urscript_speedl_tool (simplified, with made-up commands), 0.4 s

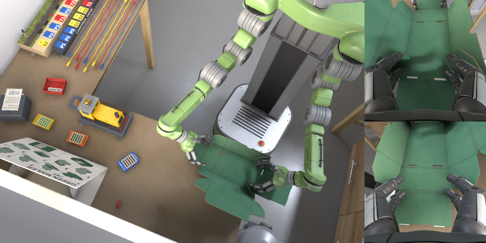R 130 1432 431, 69 67 -28, -38 0 -93, 87, tips 19 -52 147, 18 52 146, -18 52 146, -18 -53 146. L 361 1421 326, -72 66 22, 38 10 92, 89, tips 18 51 147, 18 -54 146, -18 -54 146, -18 54 147. Base. Camera 2281, 2 92 38, 100 -2 0

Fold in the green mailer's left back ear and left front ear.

right: speedl(in_tool([-0.001, 0.000, 0.000, 0.00, 0.00, 0.00]), a=5)
right: rq_move(78)
right: set_thumb([0.000, 0.000, 0.000])
right: set_index([0.000, 0.000, 0.000])
right: set_middle([0.000, -0.003, 0.000])
right: set_ring([0.000, 0.003, 0.000])
left: speedl(in_tool([-0.007, -0.003, 0.008, -0.18, -0.02, -0.18]), a=5)
left: rq_move(71)
left: set_thumb([0.000, 0.000, 0.000])
left: set_index([0.000, 0.000, 0.000])
left: set_middle([0.000, 0.000, 0.000])
left: set_ring([0.000, 0.000, 0.000])
set_base([0.000, 0.000, 0.000])
